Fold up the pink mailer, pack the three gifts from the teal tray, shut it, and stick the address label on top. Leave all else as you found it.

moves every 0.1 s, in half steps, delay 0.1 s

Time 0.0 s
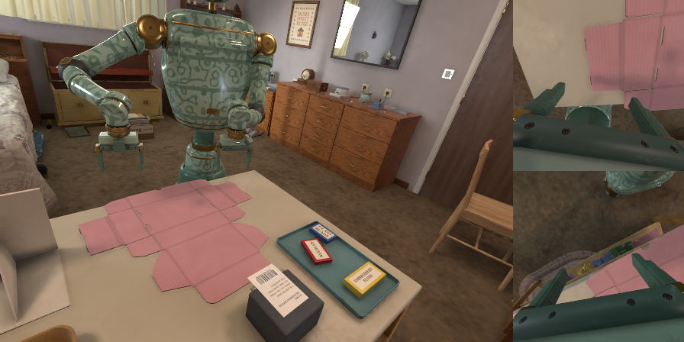C527 R403619455499600500593501537110e349550501 L497617482500600499407500463110e514580550

hold
B500498501
B499495503
B498489506
B498483509
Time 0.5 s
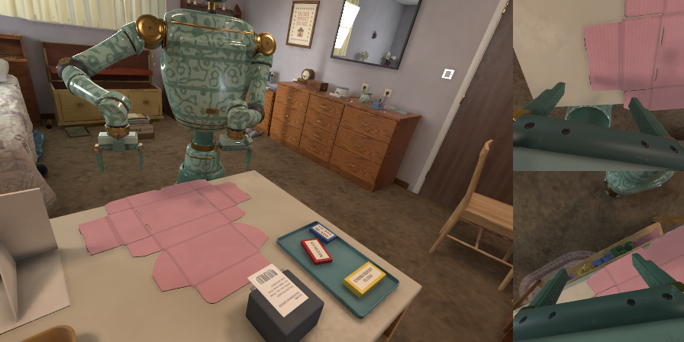C527 R403619454499600500593501538110e348550500 L496617482500600499407500463110e513580550

R498500500 B497478512
B496474515
B495469518
L500498502 B495464520
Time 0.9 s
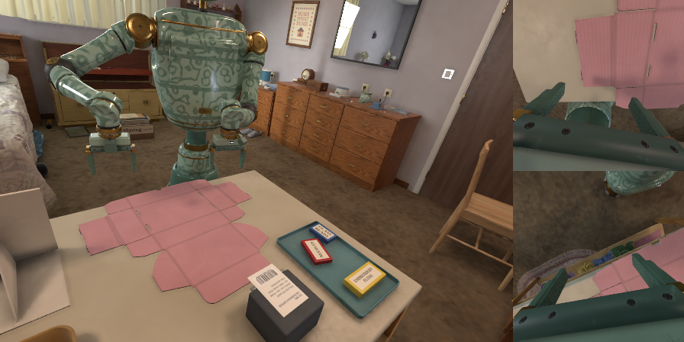C527 R398619450499600500591501541110e342550494 L490617481500600499409500459110e505580550

B495461522
B494458523
B494455525
B494454526
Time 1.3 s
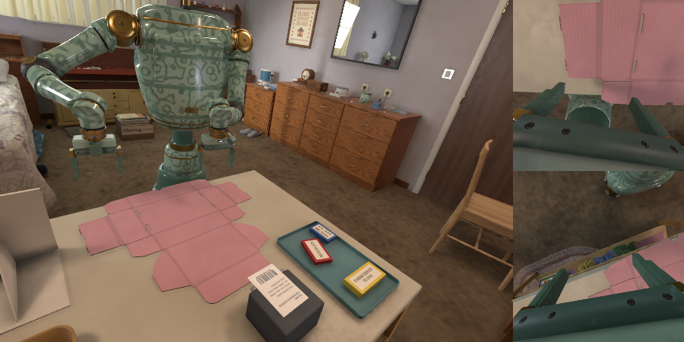C527 R389619442499600500588501547110e331550483 L479617479500600499412500453110e490580550

B494453526
B494453526
B494453526
B494454526
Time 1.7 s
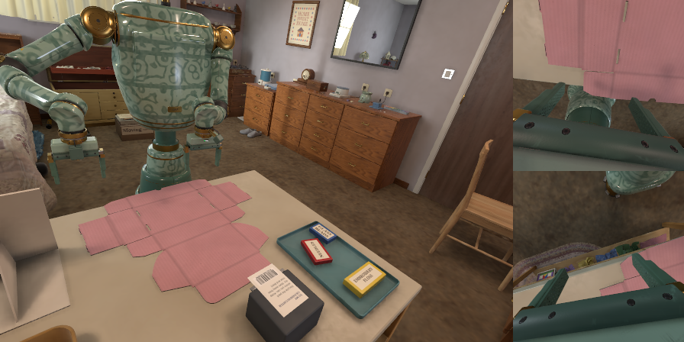C527 R380619432499600500584501554110e319550469 L467617476500600500416500446110e473580547

B494456525
B494458524
B495461522
B495464520
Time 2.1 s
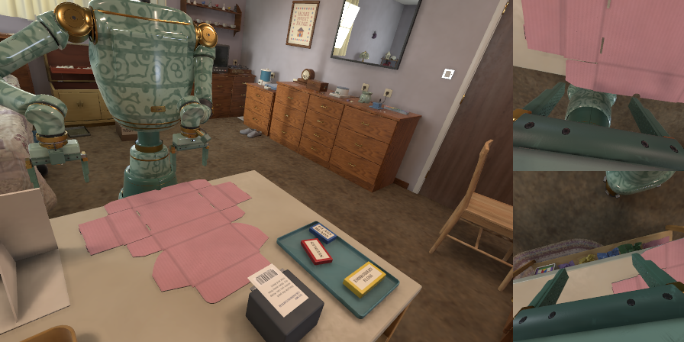C527 R373619422499600499580501560110e309550454 L456617473500600500420500440110e456580544

B495469517
B496473515
B497478512
B498483509
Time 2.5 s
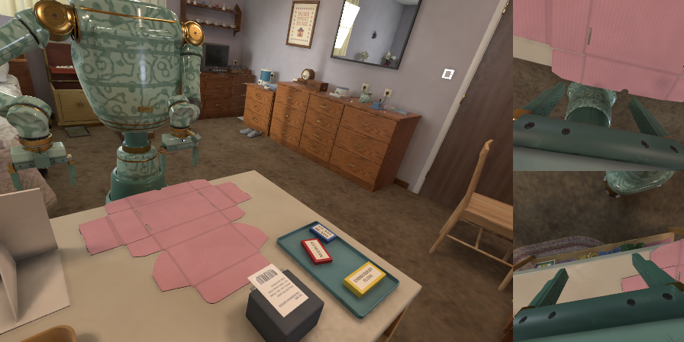C527 R368619415499600499577501564110e302550443 L448617470500600500423500436110e444580541

B498489506
hold
hold
hold
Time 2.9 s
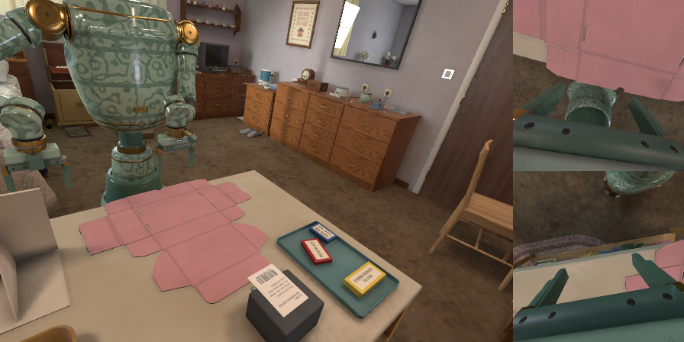C527 R366619413500600499576501565110e300550439 L446617469501600500424500435110e440580539

hold
R498500500
hold
hold
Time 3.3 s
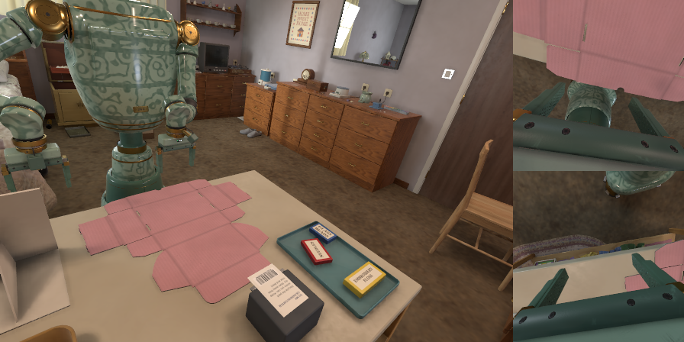C527 R366619413499600499576501565110e300550439 L446617469500600500424500435110e440580539

hold
hold
L500498498498500500500
L501498492496502499500
L504496488494502497500
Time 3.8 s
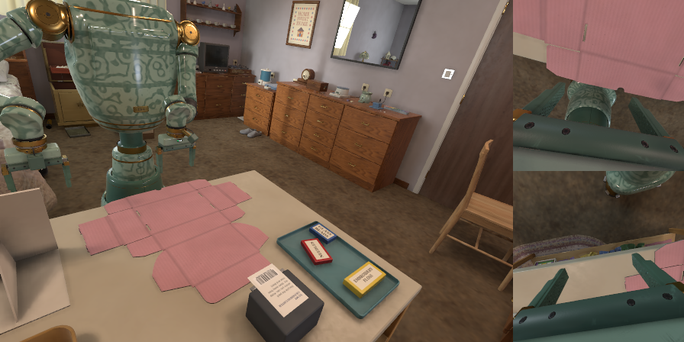C527 R366619413499600499576501565110e300550439 L446617469500600499424500435110e440580539

L505494483492502497500
L508494477488504496500
L509492471486506496500
L511490467485506494500
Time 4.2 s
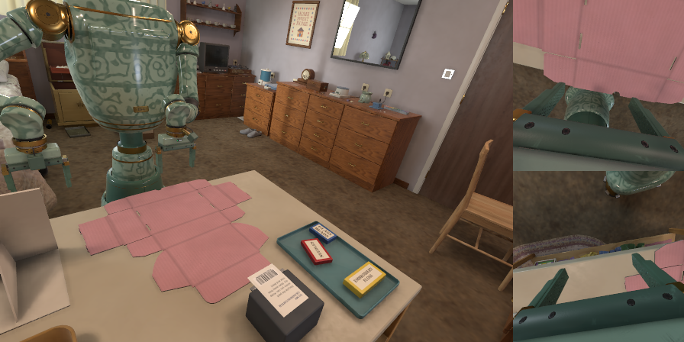C527 R366619413499600499576501565110e300550439 L447616465503600493423498437110e443580539

L515488460481508493500
L515486456477510490500
L520480451476512488500
L521476445472516487500
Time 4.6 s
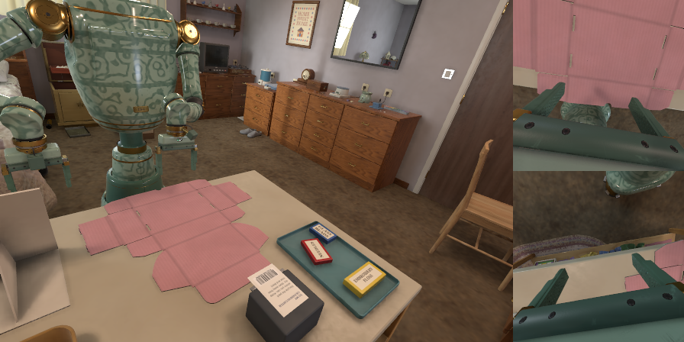C527 R366619413499600499576501565110e300550439 L450614456508598480419494442110e448578538

L524472439468518485500
L525466435467520480500
L527460431463524476500
L528452428460528473500
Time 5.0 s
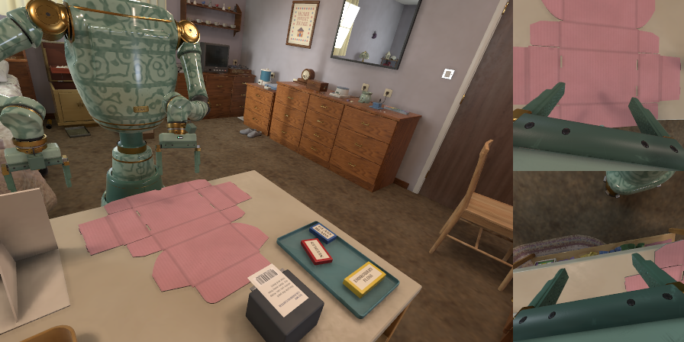C527 R366619413499600499576501565110e300550439 L455608443515590458411493455110e454575537

L526444429460532469500
L521436431459534465500
L517428434456538460500
L510422441456542457500
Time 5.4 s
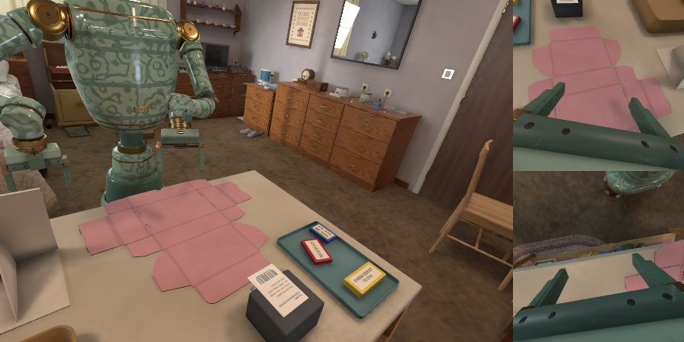C527 R366619413499600499576501565110e300550439 L460597428520570431403505477110e463571536

L501416445457546453500
L491416454457550451500
L481416467456552446500
L471420481457554442500
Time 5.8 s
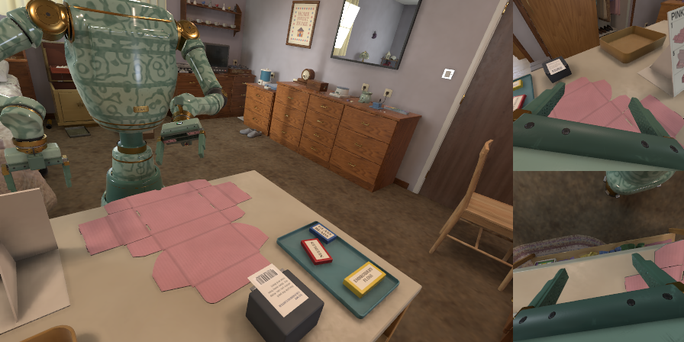C527 R366619413499600499576501565110e300550439 L460580416512539409406535503110e472564536

L462426496459556439500
L456430507458558434500
L450434520455562426500
L448440532453564413500
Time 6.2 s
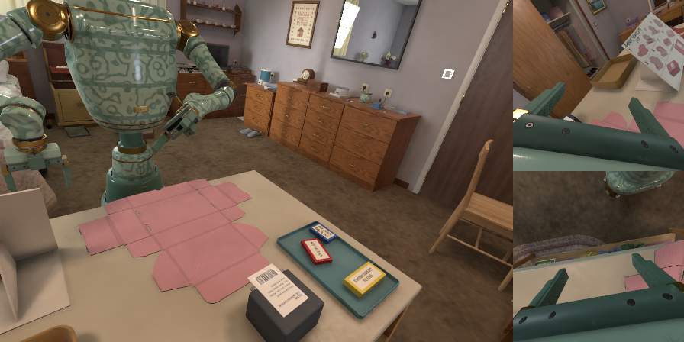C527 R366619413499600499576501565110e300550439 L453564414484510402437576518110e482556538

L449444542447564400500e538442500
L454452549440564393500e533438495
L461462552437562389500e530434493
L473476554435560388500e526432490
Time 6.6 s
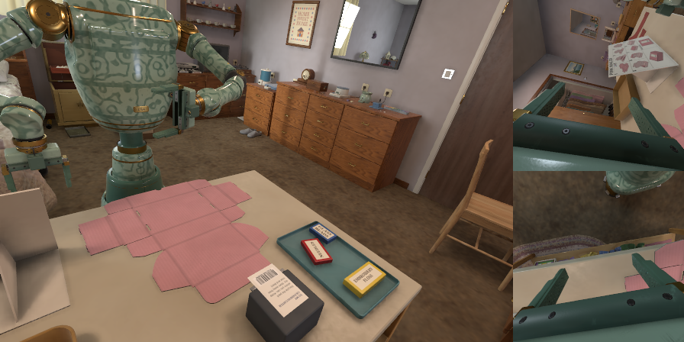C527 R366619413499600499576501565110e300550439 L442553422444502417509600496110e490544538

L489488555436560392500
L506494552439560399500
L520500550445560404500
L533506548450562407500
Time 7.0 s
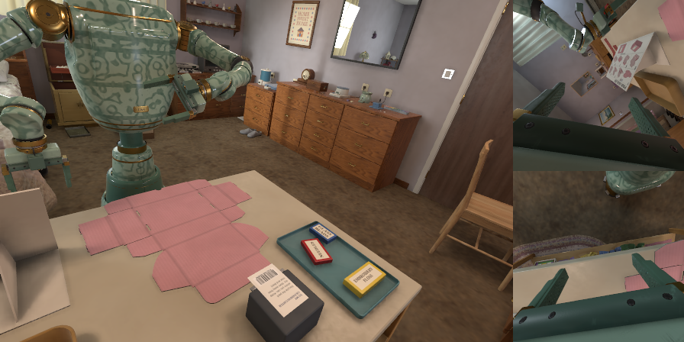C527 R366619413499600499576501565110e300550439 L439550434422524442561553441110e495531537

L547506546455562412500
L558504544460560419500
L568500543468560424500e504442501
L574494544475558429500e502446500
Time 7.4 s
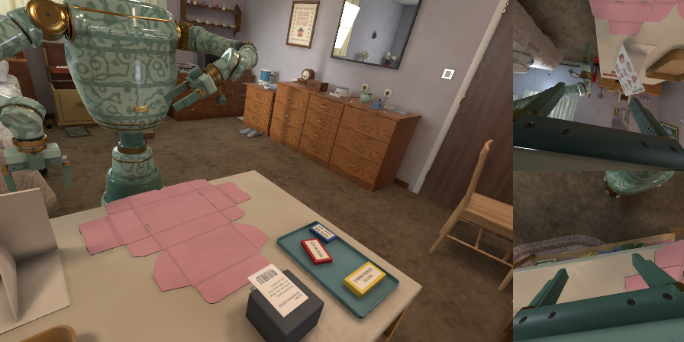C527 R366619413499600499576501565110e300550439 L449551443428557462541491409110e497516536

L578488541484554437500e500446502
L581482539489550442500e498446500
L577476539492546446500e498448502
L575472536495542453500e497454504
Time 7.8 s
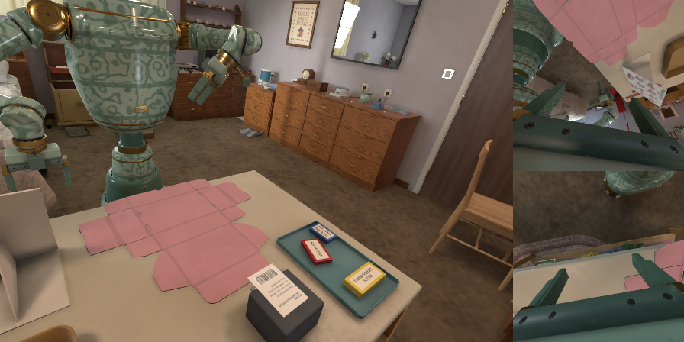C527 R366619413499600499576501565110e300550439 L466549452449583477492468406110e497506537

L569468535501538458500e495458503
L563466535504534462500e495462503
L558466532503530468500e497464508
L552464529504526472500e495466505
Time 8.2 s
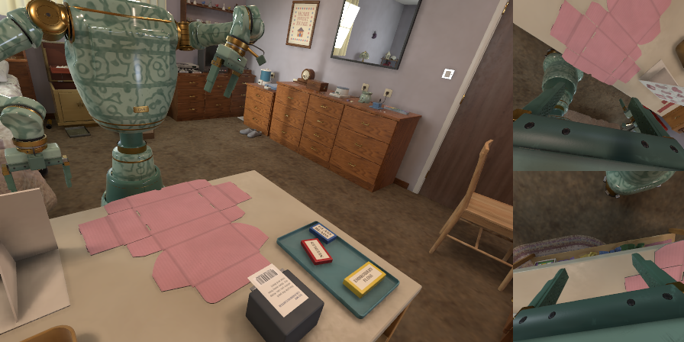C527 R366619413499600500576501565110e300550439 L481543460473595487456476413110e497497539

L544468527506522475500e495472507
L537470522505518479500e495478503
L530474517505514485500e496480501
L524478516504510488500e497484504
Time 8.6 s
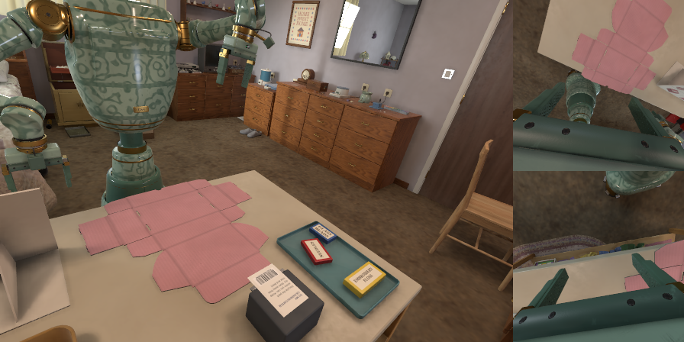C527 R366619413499600499576501565110e300550439 L491536465489599493439488422110e496491541

L516484515504508490500e498488502
L511488510503506492500e498492502
L505492505
hold
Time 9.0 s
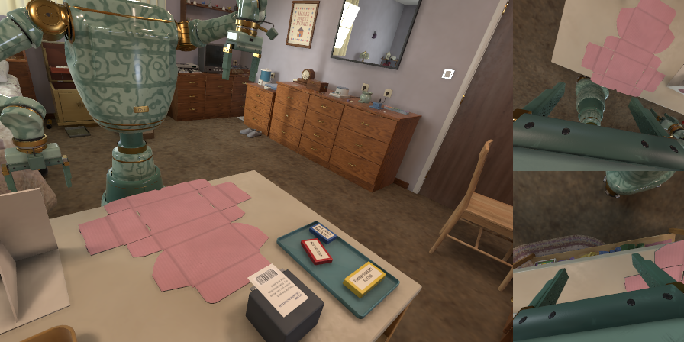C527 R366619413499600499576501565110e300550439 L495533468496600496434494425110e496488542

hold
R514490514 L500500500
R529480531 L500500500
R547472546
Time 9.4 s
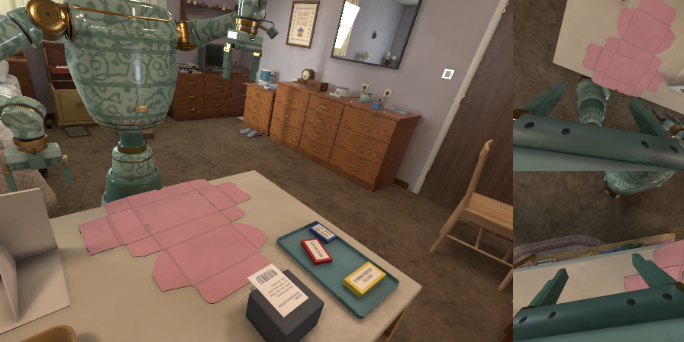C527 R367618414500600499576501565110e300550439 L495532468496600496434495425110e496488542

R558466556
R563462561
R565462561
R563464561
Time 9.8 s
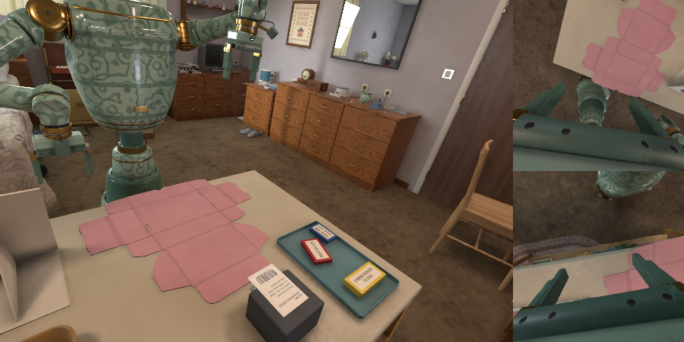C527 R379611425500600499576501565110e307552436 L495532468496600497434495425110e496488542

R558466556
R537478536
Re516508501
R500498502
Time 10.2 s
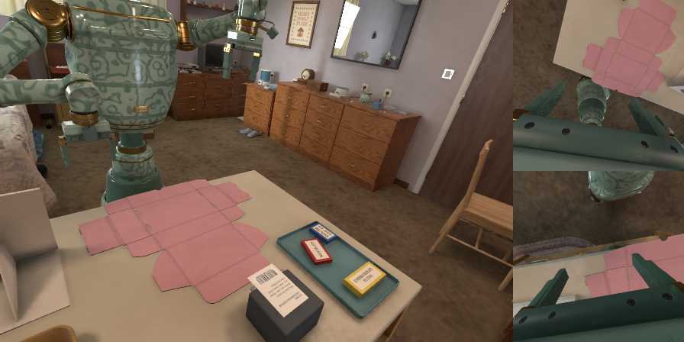C527 R391605436499600499576501565110e318554434 L495532468496600497434495425110e496488542

hold
hold
hold
R500500500
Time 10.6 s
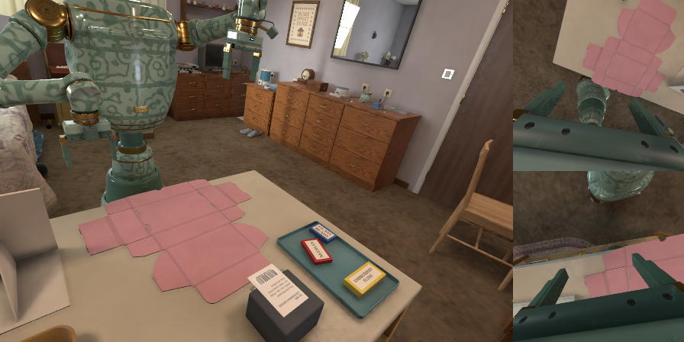C527 R391604436500600499576501565110e319555434 L495532468496600496434495425110e496488542

R505500497
R511498492497498495500
R518496487495498491500e503496496
R528494480494498489500e503492492
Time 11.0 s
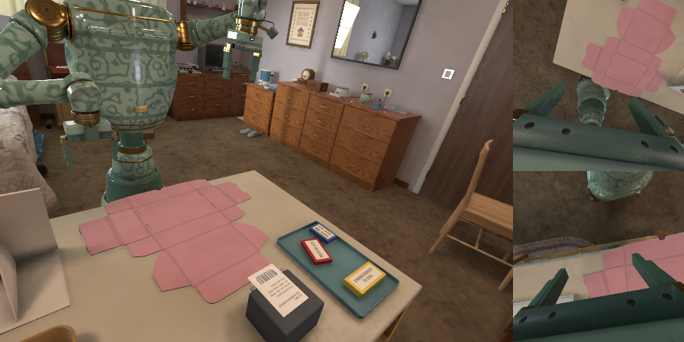C527 R392604435501600499576500565110e319555434 L495532468496600496434495425110e496488542

R537492472490496484500e507492493
R546488465487494480500e507492493
R553482458486494475500e507490493
R563476449480492472500e509490491
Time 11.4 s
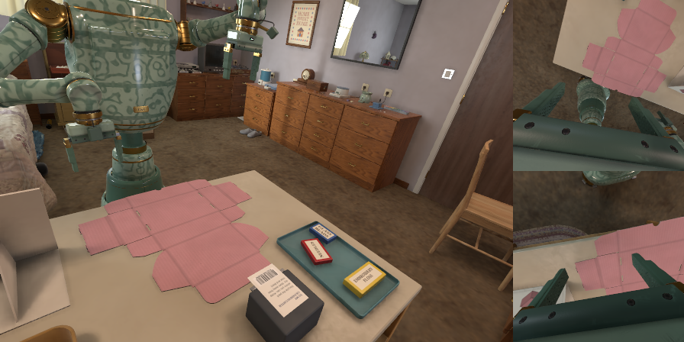C527 R400603429512599492573497568110e321554433 L495532468496600496434495425110e496488542

R570468440475488470500e512488490
R578458433471482467500e512486490
R582442428463478464500e512484488
R587428423455476462500e512484488
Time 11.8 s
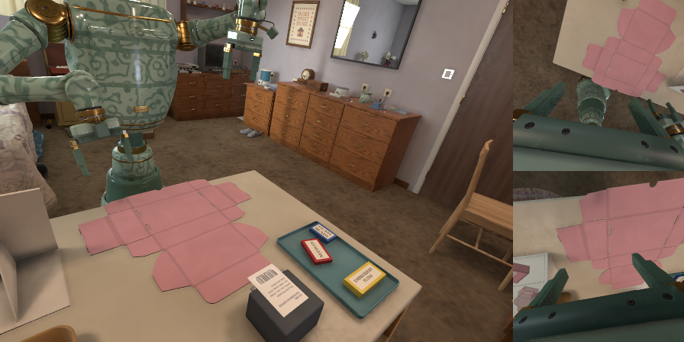C527 R415597417533592478566494575110e324551430 L495532468496600496434495425110e496488542

R588414421449472463500e514482488
R587396423441468462500e514480488
R586380429433464465500e514478486
R583366440424460468500e514476486
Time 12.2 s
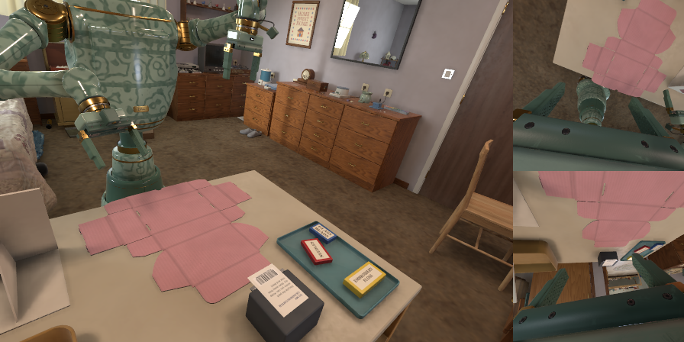C527 R434579400561568459548509587110e327547427 L495532468496600496434495425110e496488542

R576354454416458470500e516474486
R567348474407458473500e514476488
R558348495402456478500
R550354518395456483500
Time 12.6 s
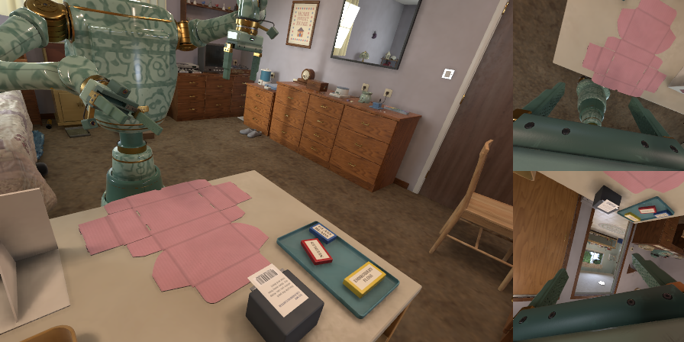C527 R450549390585525454528553580110e331541424 L495532468496600496434495425110e496488542

R541368537393456487500
R532388556390456490500
R522408566388458494500
R513436573389458496500
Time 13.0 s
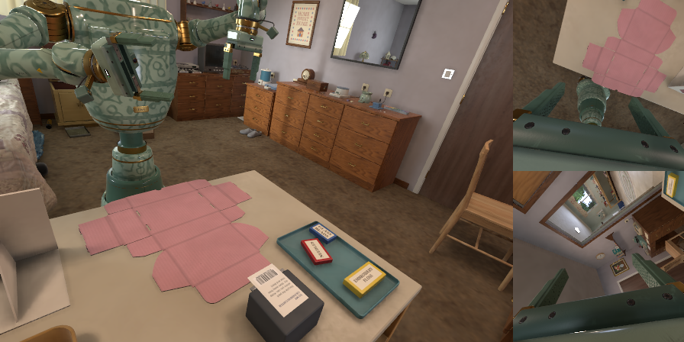C527 R460522397598490480515596525110e335534421 L495532468496600496434495425110e496488542

R504462574391458501500
R497488570392458505500
R488510561397460508500e515464492
R478526547403460513500e513466494
